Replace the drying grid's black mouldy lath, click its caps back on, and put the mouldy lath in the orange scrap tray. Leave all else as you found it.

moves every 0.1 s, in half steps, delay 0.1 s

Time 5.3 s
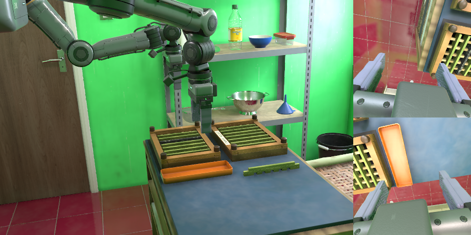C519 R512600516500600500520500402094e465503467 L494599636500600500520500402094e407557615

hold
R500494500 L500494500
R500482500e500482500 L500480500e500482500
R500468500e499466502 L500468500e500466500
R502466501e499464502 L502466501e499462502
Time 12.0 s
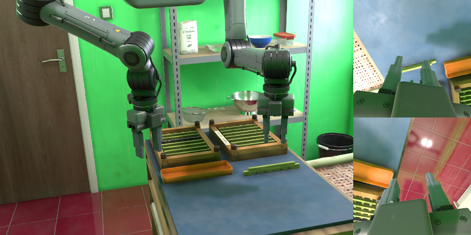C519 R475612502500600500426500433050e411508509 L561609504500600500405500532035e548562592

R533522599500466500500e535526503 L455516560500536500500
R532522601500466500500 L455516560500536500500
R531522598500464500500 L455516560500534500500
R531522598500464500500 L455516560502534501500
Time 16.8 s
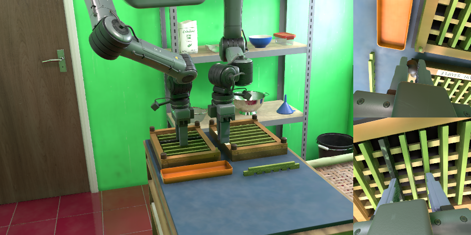C519 R498636576500600500520500402050e452534525 L534624545500600500480500598019e551563628

L576534477
L558556481
L536570488
L520572497
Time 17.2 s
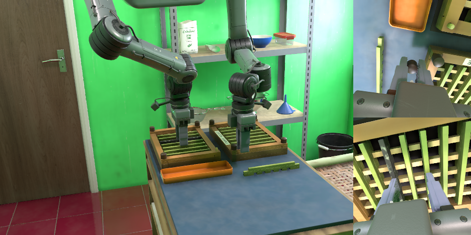C519 R498636576500600500520500402050e452534525 L548634541500600500480500598019e557564624

L510558503
L504538502499500502516
L500518500
L500504500500500500500
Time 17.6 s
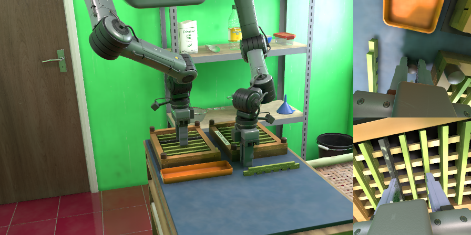C519 R498636576500600500520500402050e452534525 L550645541500600500480500598019e570562620

hold
hold
L501500503
hold
hold
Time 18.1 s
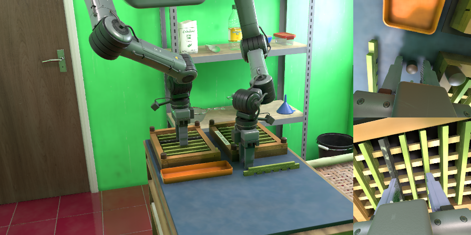C519 R498636576500600500520500402050e452534525 L549645541500600500480500598035e570562619

hold
L502486501
L502470501
L500456500
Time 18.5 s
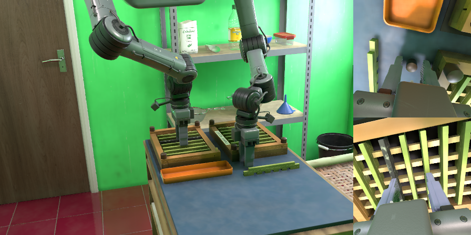C519 R498636576500600500520500402050e452534525 L550643541500600500480500598035e570562620

L498442504
L494424511
L492418523
L485440544
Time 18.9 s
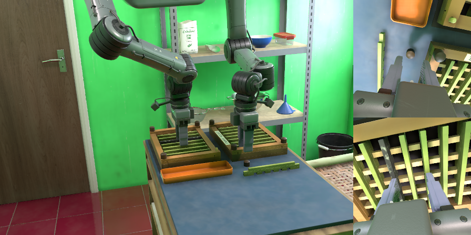C519 R498636576500600500520500402050e452534525 L549628542500600499480500598035e556564624

L477466565
L472486582
L465496592
L462500597
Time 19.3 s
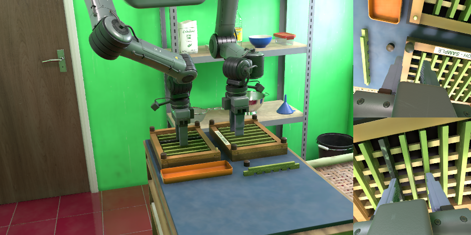C519 R498636576500600500520500402050e452534525 L543621557500600500480500598035e543561636

L462500597
L460500596
L459500594
L461502586
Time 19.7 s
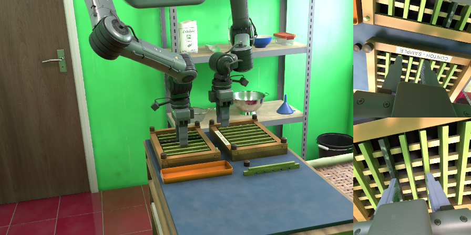C519 R498636576500600500520500402050e452534525 L534621578501600500480500598035e564554652

L461502577
R498518499500500500500 L461502572
L462502571
L462502568
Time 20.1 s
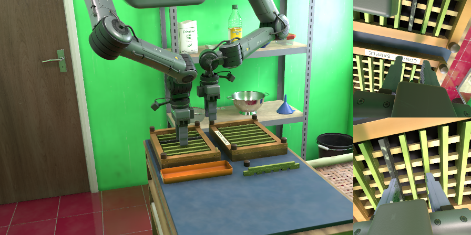C519 R498636576500600500520500402050e452534525 L525621595501600500480500598035e594547641

L459506564
L457510563
L466514552
L478520533
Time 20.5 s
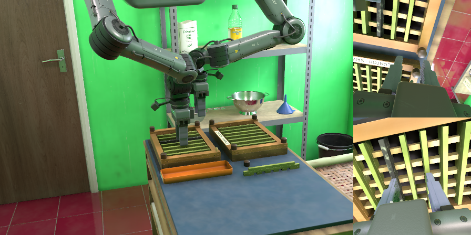C519 R498636576500600500520500402050e452534525 L516622609500600500480500598035e602548618

L489520517
hold
hold
hold
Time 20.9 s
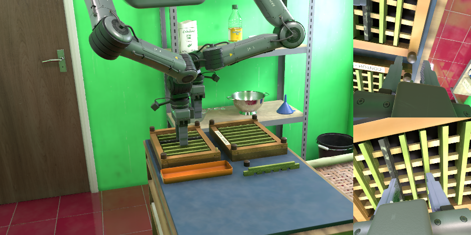C519 R498636576500600500520500402050e452534525 L513625612500600500480500598035e600550609

hold
L500508500500502500500
L503518499
L503528499
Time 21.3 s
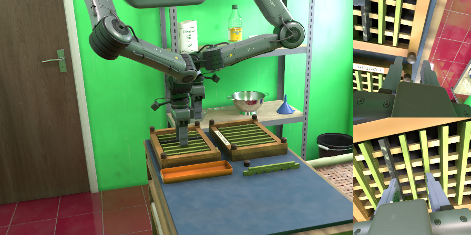C519 R498636576500600500520500402050e452534525 L513626612500600500481500598035e599550609

L503534499
L502532501e488504467
L502522501e491502475
L500512500
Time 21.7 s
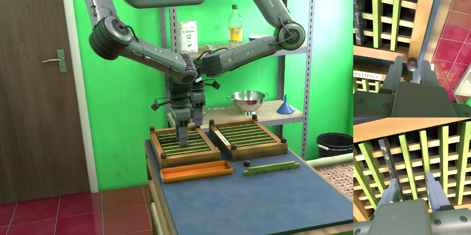C519 R498636576500600500520500402050e452534525 L514633612500600500481500598035e598550602

hold
hold
L502498501500500500465
hold
hold
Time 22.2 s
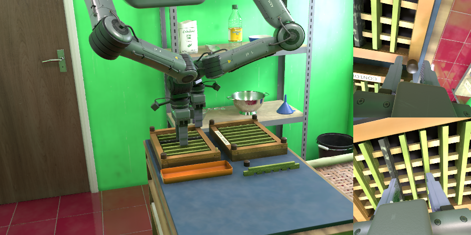C519 R498636576500600500520500402050e452534525 L514634612500600500481500598035e597550600

hold
hold
hold
hold
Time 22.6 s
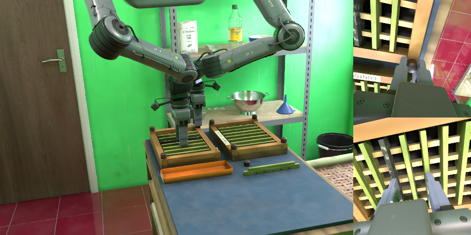C519 R498636576500600500520500402050e452534525 L514634612500600500481500598019e597550600

hold
L501490498
L501480498
L504474497
L506474492
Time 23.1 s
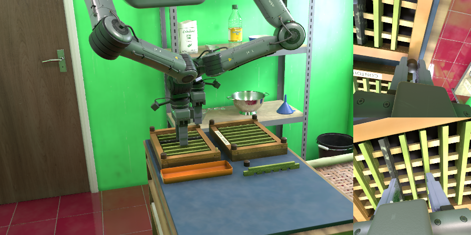C519 R498636576500600500520500402050e452534525 L514631612500600500481500598019e598550602

L515478476
L529484454
R498506499 L542490434
R497494501 L550492423e500496577
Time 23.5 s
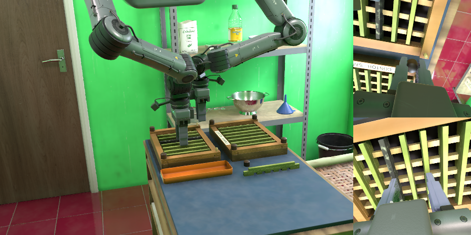C519 R498636576500600500520500402050e452534525 L519627604500600500481500598019e602548612

R487480511 L547494412e474510561
R474468523500500500485 L544496405e453524541
R468472530 L532498422
R468482530 L522500442
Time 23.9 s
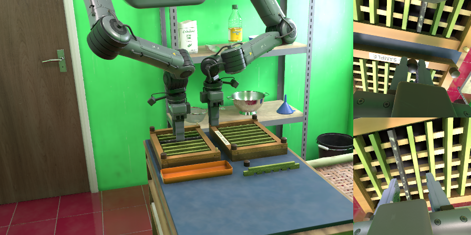C519 R494631579500600500520500402050e451534524 L529625586499600500481500598019e597550626

R469486533 L516500452
R467486532e498504504 L510498451e499510443
R462484537 L513498446e540488383
R455482542 L521498434e547474373
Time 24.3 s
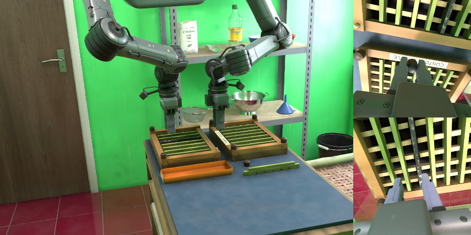C519 R486628586500600500520500402035e449535525 L532625576500600499481500598019e592554621

R450482551 L521498430e532474397
R442484558 L518498424e520472407
R441488559 L519498408e517466405
R453498545 L519498404e511462411
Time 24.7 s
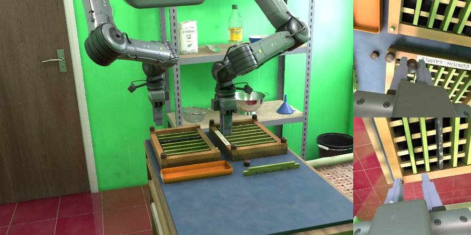C519 R475624598500600500520500402035e448539528 L536624559500600500481500598019e600548597

R471508530 L517502414e507464422
R485508515 L513526432e502474445
L511556449e492492473
L507574470e483512498
